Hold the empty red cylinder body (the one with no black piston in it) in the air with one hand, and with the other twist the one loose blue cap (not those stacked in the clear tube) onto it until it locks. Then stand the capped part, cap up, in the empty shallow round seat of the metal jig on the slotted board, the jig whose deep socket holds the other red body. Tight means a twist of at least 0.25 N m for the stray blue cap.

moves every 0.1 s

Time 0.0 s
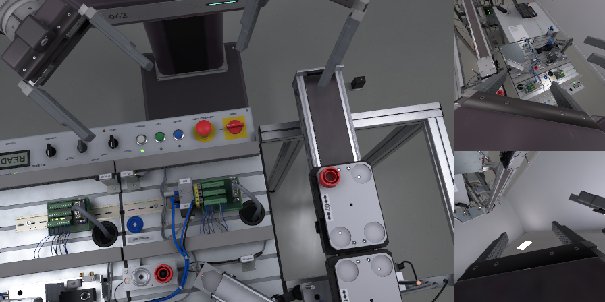C574 R463642308576507435564474572110e423594397 L516645323472573438411504545110e511596423

hold
R503508501501498504500 L500505500502499502500
R506521502502495509500 L500513500505498506500
R509536504502491515500 L500522500509496510500
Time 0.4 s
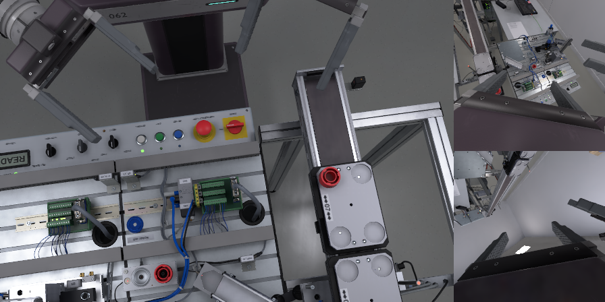C574 R464646309577512438563477574110e422594396 L516648323470574440410499544110e511595422

R511549506502487521500 L500529500513494514500
R509556509502484525500 L499534502516493516500
R505559512501482527460 L498535503517492518460
R500559513500481527460 L497534505517491519460
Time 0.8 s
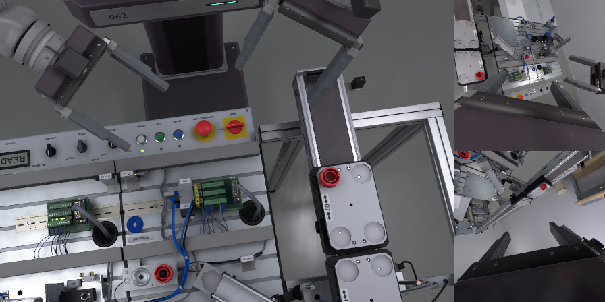C574 R468672313580544458547498588083e421596386 L515663324455577454411466529107e516594411

R495557513499480527460 L497532506516491519460
R490553512497479526483 L496529507516491519462
R487550511496478525500 L495527507516491519500
R483548509495478525500 L495524507516490519500
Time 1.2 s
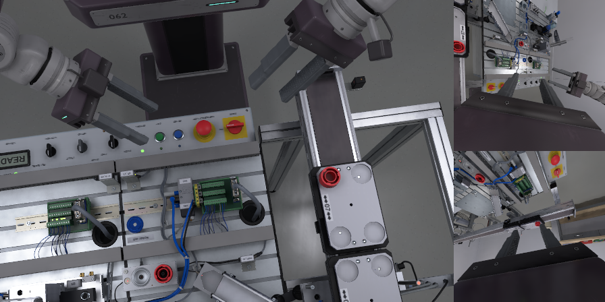C574 R463695317569570479515515598053e420598375 L514675326439571464422437506054e524596399

R481545507494478524500 L495522507515490519500
R479542504493477522500 L496520507515489519500
R478539501493476521500 L496518506515489519500
R478536497492475521500 L496516506515489519500
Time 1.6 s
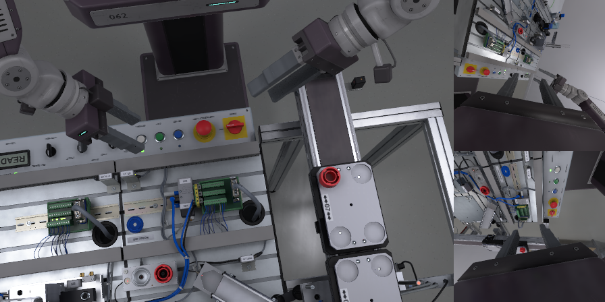C574 R455712318549587491475524594053e422603365 L512684328426559468445419479054e533600389

R478534493492475520500 L496515505514489519500
R480531490491474518500 L497513505514489519500
R481529486491474517500 L497512504514489520500
R483527483490473516500 L498511503514489520500
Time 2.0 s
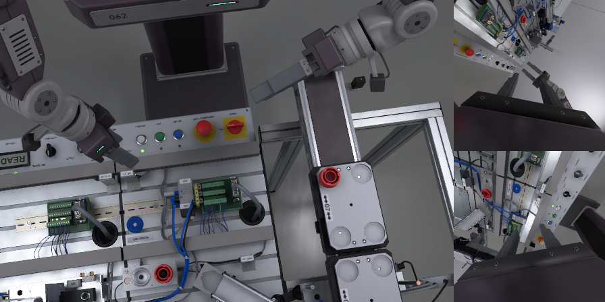C574 R447726313528596494436524573053e425608356 L511690330416542466475414455054e543607381

R486526481490472515500 L499510503513488519500
R489525478490472514500 L500509502513488519500
R492525476491472513500 L500508502513488520500
R496525474491471512500 L502508501513488520500
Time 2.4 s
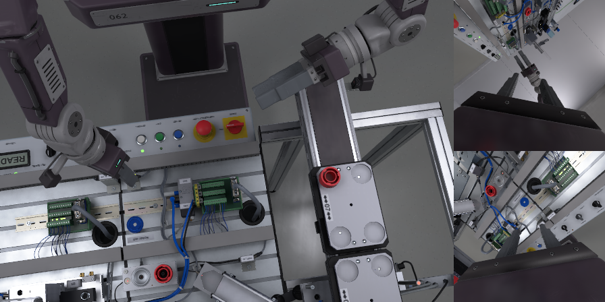C574 R443736304515598490411517542053e429616347 L511693330413527458505420440054e553616376

R500526472491470511500 L504508500513487520500
R504529471493470510500 L504508500512487520500
R507534470495470510500 L505508500512488519500
R507537475500477508500 L506508499511489518500
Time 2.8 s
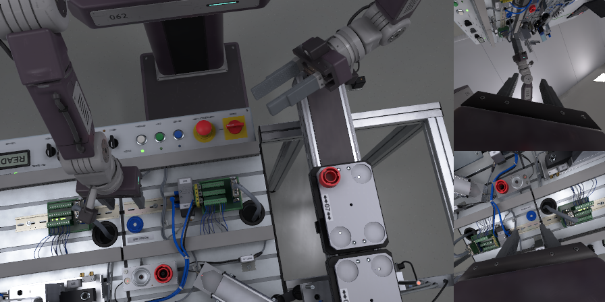C574 R444748292505599485400505497053e434629338 L513697330417510446538439431054e562627373

R504539484506487505500 L505507499509490516500
R501534493510495503500 L504505500507492512500
R499527499510499502500 L503503501505494509500
R499516502506501502500 L501502501503496505500
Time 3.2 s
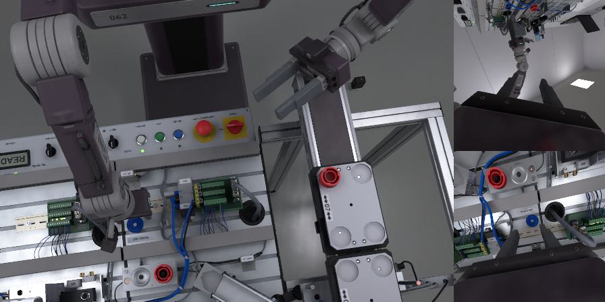C574 R446763287501600498401500485053e437647330 L515700329423501436557456431054e568636373

R499506502502501501500
L499499502
R499499501 L499499502500500500500
hold
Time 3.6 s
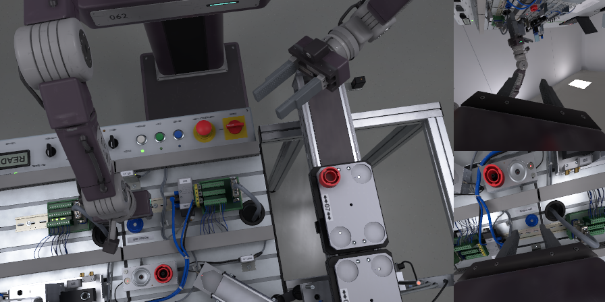C574 R446765287500600500401500486053e437650330 L516700329424500435559458431054e568636373

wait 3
L498498502
hold
hold
R499499500
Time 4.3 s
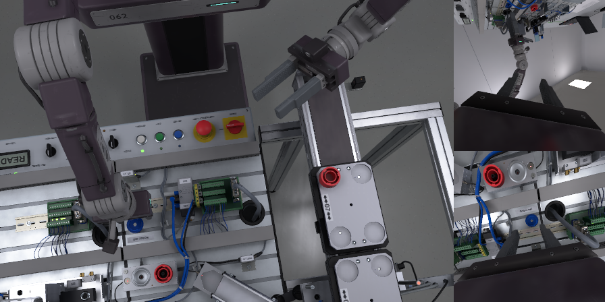C574 R446765287500600500401500486053e437649330 L515700330424500435559458431054e568636373

R497503497
R494508495
R493514494
R494519495
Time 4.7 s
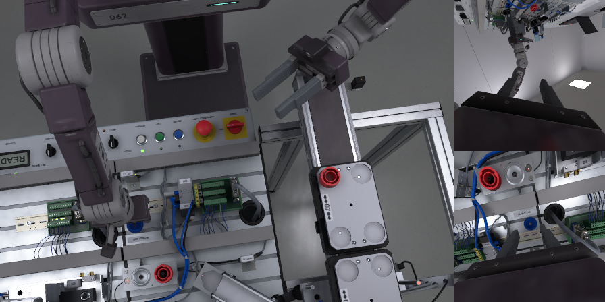C574 R444767285500600500401500486053e436654329 L515700330424500435559458431054e568636373

R496520497
R498518499
R499514500
R500510501
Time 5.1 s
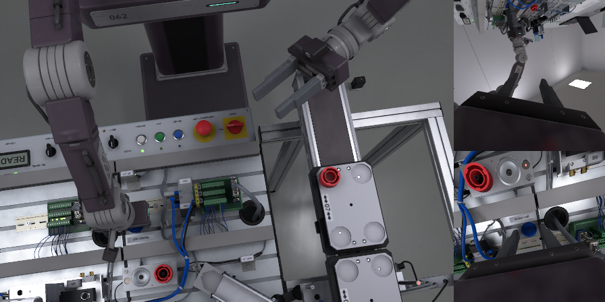C574 R443776284500600500401500486053e436662328 L515700329424500435559458431054e568636373

R500505501
hold
hold
hold
hold
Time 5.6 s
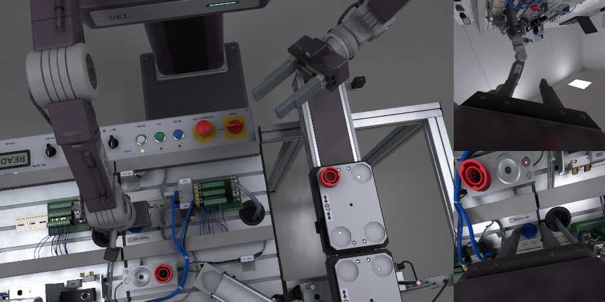C574 R443777284500600500401500486053e436663328 L515700330424500435559458431054e568636373

R499501500
R499502500
R499503501
R499502501
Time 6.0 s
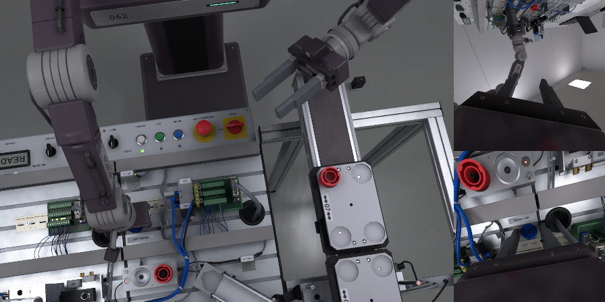C574 R443778284500600500401500486053e436664328 L515700330424500435559458431054e568636373

R499499501
hold
hold
hold
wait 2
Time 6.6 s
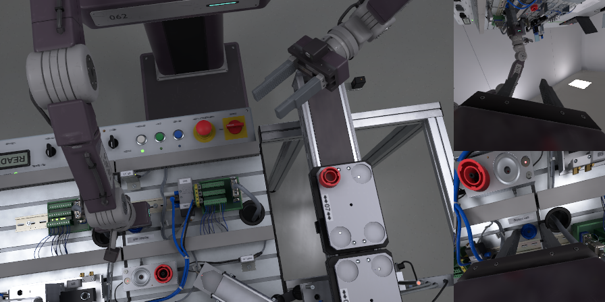C574 R443778284500600500401500486053e436664328 L515700329424500435559458431054e568636373

R500499501500500500460
R500499501500500500460
R499500501500500500460
R499500501500500500461
hold
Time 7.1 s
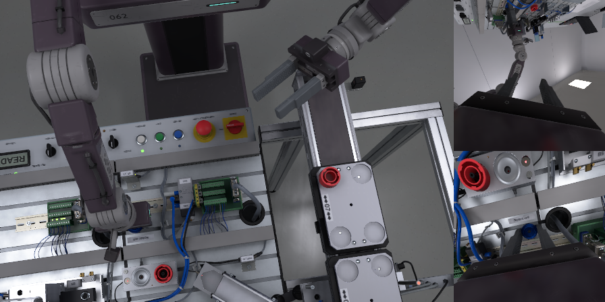C574 R443778284499600500401499486039e436664328 L515700330424500435559458431054e568636373

hold
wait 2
R499486501
R500471501
R500455501
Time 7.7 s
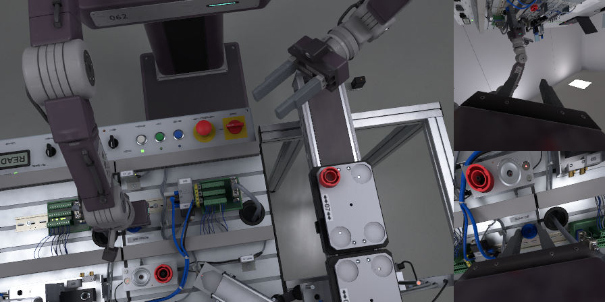C574 R443775284500600499401499486039e436658328 L515700329424500435559458431054e568636373

R503446503500499499500
R511441507498496498500
R521441512496493498500
R531445518494491497500
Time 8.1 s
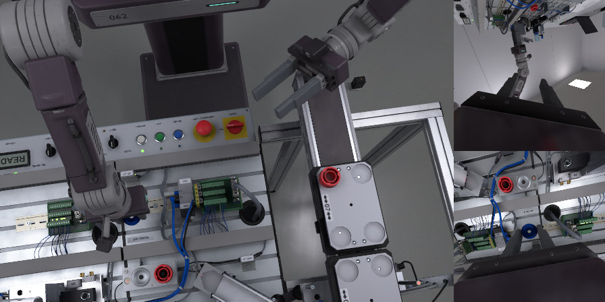C574 R448749286502600495402501481039e437637334 L515700329424500435559458431054e568636373

R538450522493489496500
R542454524492487496500
R544456524491486496500 L498499500
R545457524491486495500 L494499497
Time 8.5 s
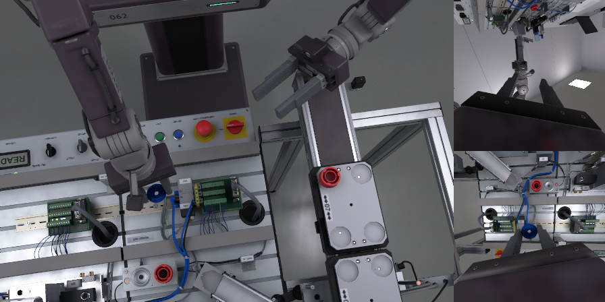C574 R463732294507599485406502466039e442618349 L515700330424500435559458431054e568636373

R545457525491486495500 L489499493
R545456525491486495500 L484499489
R544457524491486495500 L481499486
R540462522493488495500 L481500486
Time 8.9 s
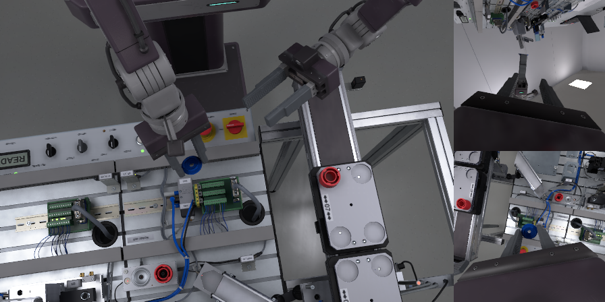C574 R484712306519594472416501446039e444606365 L510700325424500435559458431054e563636367

R533468518494490496500 L483500488
R526475514495492497500 L487499491
R519482511496494497500 L490499494
R510490506 L495499497
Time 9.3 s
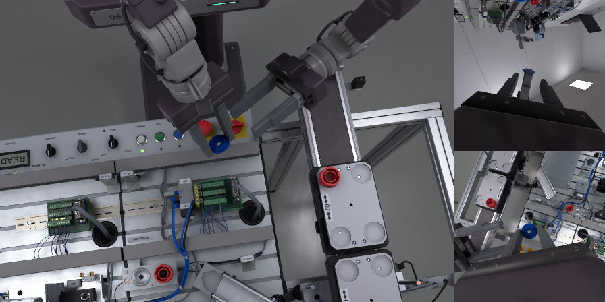C574 R495701312526591468423500436039e444602374 L504700320424500435559458431054e558636362

R503496503
R500498501
hold
hold
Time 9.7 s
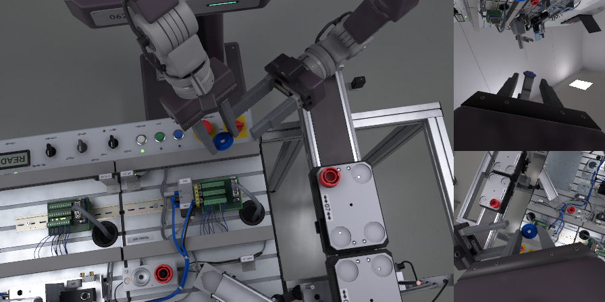C574 R496700312527591468424500436039e443602374 L504700320424500435559458431054e558636362

L495499498
L490499494
L486500490
L484500488
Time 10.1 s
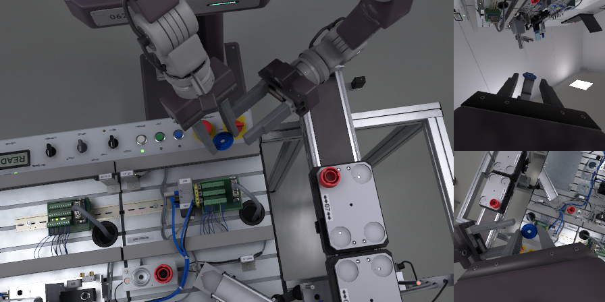C574 R496700312527591468423500436039e443602374 L500700316424500435559458431054e554636359

L484499488
L486499490
L489499493
L492499496
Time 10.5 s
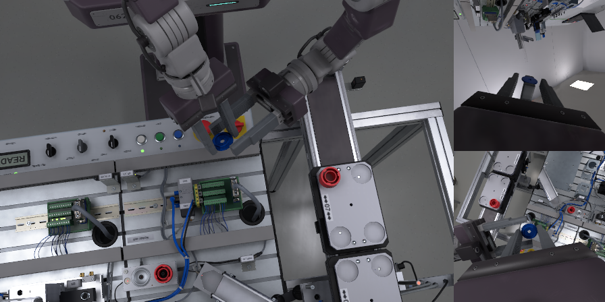C574 R496700312527591468423500436039e443602374 L495700312424500435559458431054e548636355

L496499498
hold
hold
L499499501500500500460
L499499501500500500460
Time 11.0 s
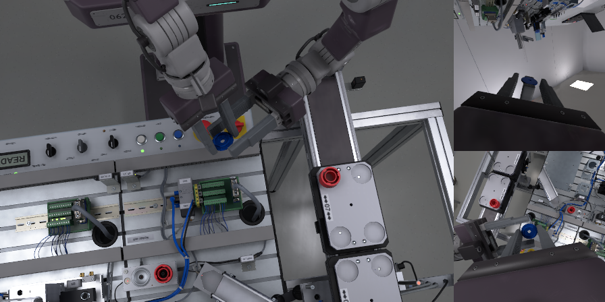C574 R496700312527591468423500436039e443602374 L495700312424500435559458431054e547636355

L499499501500500500460
L499499502500500500461
hold
hold
L499499501
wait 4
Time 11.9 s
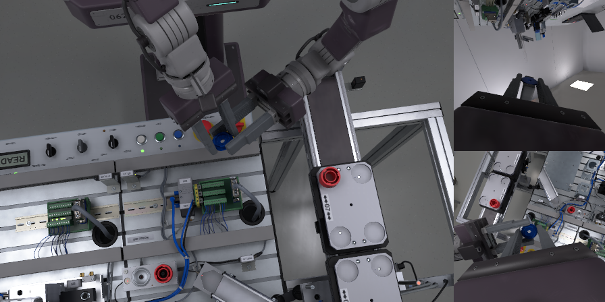C574 R496700312527591468423500436039e443602374 L495700312424500435559458431039e547636355

R499499501500499500511
hold
hold
hold
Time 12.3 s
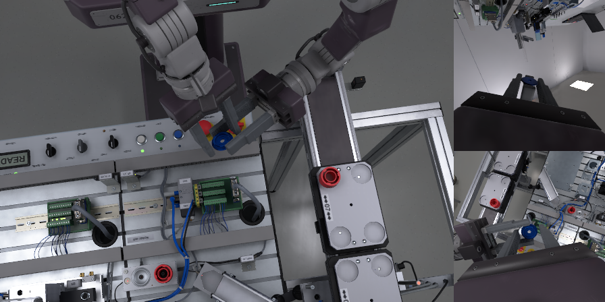C574 R496700312527591468424500435050e443602374 L495700312424500435559458431039e547636355

R497494503
R494485507
R493479509 L499499501498500498500
R493478509 L499499501494500495500
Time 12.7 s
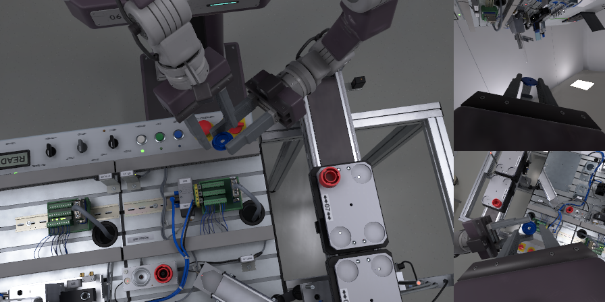C574 R494694315528591468424500435050e440600378 L495700312424500435558455432039e547636355

R494483507 L499499501486500488500
R497491504 L499500501475500479500
L499500501466500472500
L499499501461500468500
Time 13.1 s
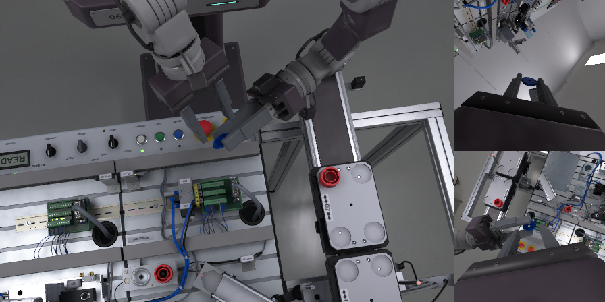C574 R493691316527591468424500435050e438598380 L494700312424500435536417457039e547636354

L499499501459500466500
L499499501458500465500
L499499501457500465500
L499499501457500465500
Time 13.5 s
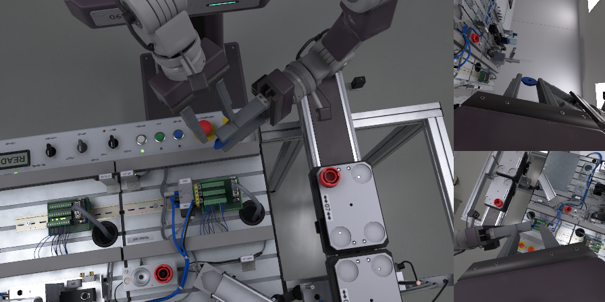C574 R493691316527591468424500435050e438598380 L494700312424500436487402515039e547636354

L499499501458500465500
L499499501458499465500
L499499501457500465500
L499499501457500465500
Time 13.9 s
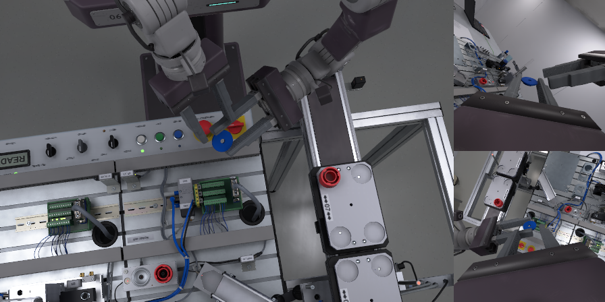C574 R493691316527591468424500435050e438598380 L494700312424500435446446565039e547636354

L499500501459500465500
L499500502460500466500
L499499502464500470500
L499499501469500475500
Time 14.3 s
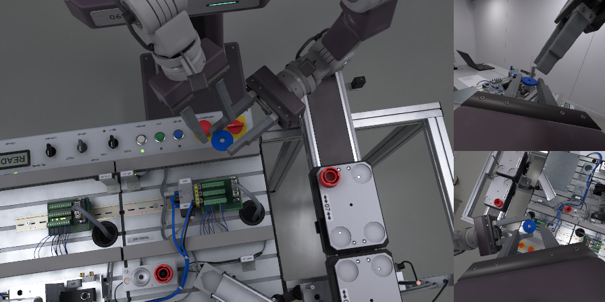C574 R493691316527591468424500435050e438598380 L495700312424500435436515575039e547636355

L499499501476500480500
L499499501483500485500
L499499501490500491500
hold
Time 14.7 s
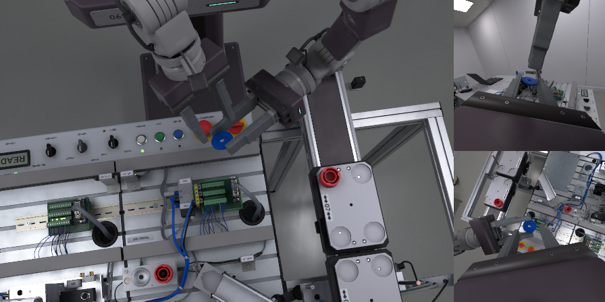C574 R493691316527591468424500435050e438598380 L494700312424500435441542569039e547636355

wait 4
R499499502
hold
hold
hold
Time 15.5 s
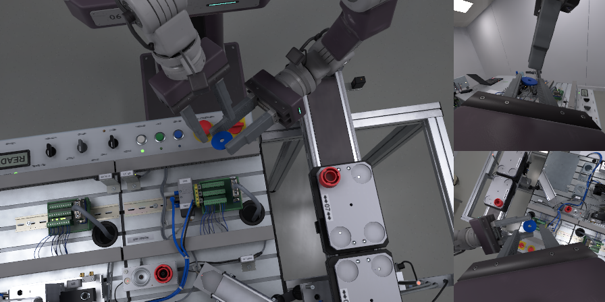C574 R493691316527591468424500435050e438598380 L494700312424500435441542569039e547636355

R500503500
R501507499
R502511497
R503513496
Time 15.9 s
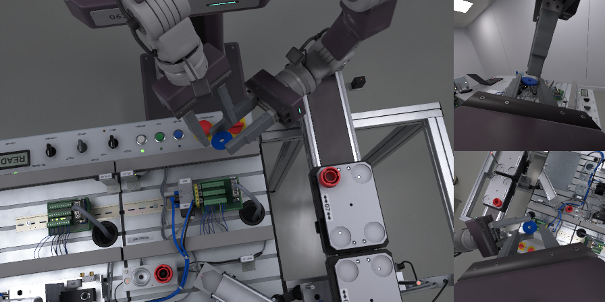C574 R494694315527591468424500435050e440599378 L494700312424500435441542569039e547636355

R503513496
R502511497
R501508498
R501506499
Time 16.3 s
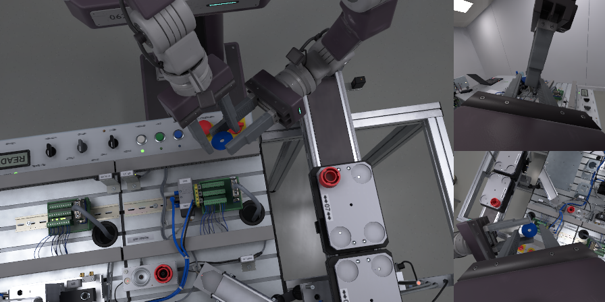C574 R495699313527591468424500435050e442601375 L494700312424500435441542569039e547636355

hold
hold
hold
R499500501500501500460
R499500500500501500460
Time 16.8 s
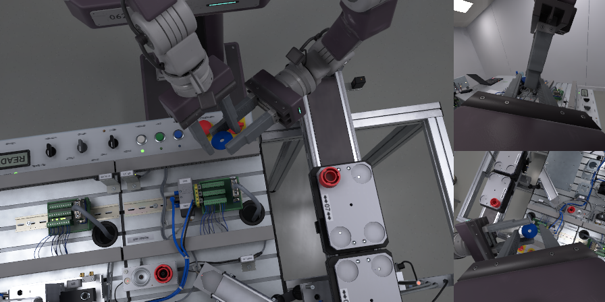C574 R496700313527591468424500435050e443601375 L494700312424500435441542569039e547636355

R499499501500500500460
R499498501499500500490
R499499501499500500490
R499499501500499500490
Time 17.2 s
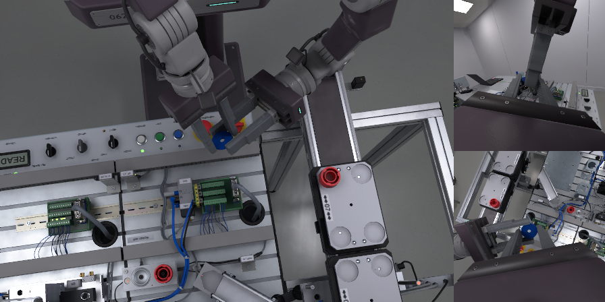C574 R496700313527591468424500436039e443601375 L495700312424500435441542569039e547636355

hold
hold
hold
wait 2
L499499501499501500517
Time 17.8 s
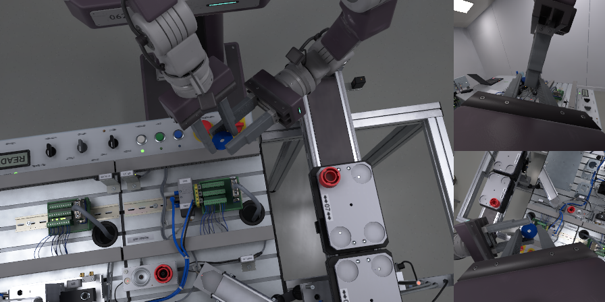C574 R496700313527591468424500435039e443601375 L494700312424500435441542569039e547636355

hold
hold
hold
L504499506
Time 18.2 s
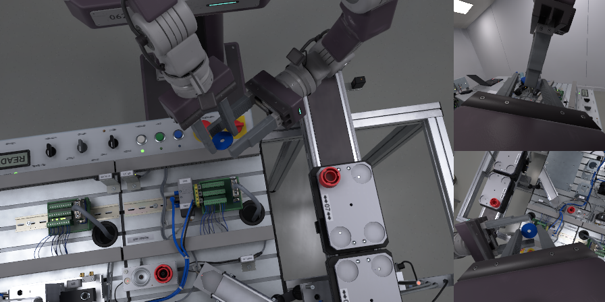C574 R496700313527591468424500435039e443602375 L494700311424499436441543569056e547636354

L514499514
L526500522501500500500
L537500529501499500500
L546504526505497500500
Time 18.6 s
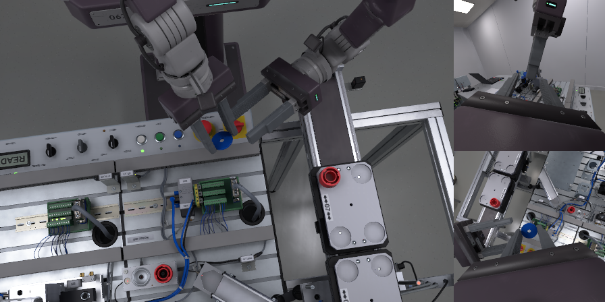C574 R496700313527591468424500435039e443601375 L505700320424500435441542569056e558636362

L554510516510494500500
L556516501516491501500
L553520488520488501500
L550522480522486501500
